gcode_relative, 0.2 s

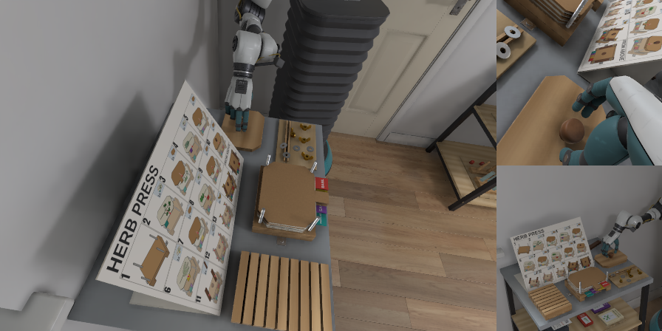R 430 -372 45, 0 1 -100, 98 -18 0, 50, tips 15 15 124, 24 79 126, 6 79 126, -10 40 66, -22 39 59. Base. Camera 1023 -430 608, -59 9 -80, 5 100 8

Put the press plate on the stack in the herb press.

G91 G1 X0.0 Y0.0 Z-4.9 A0.0 B0.0 C0.0 S49.6
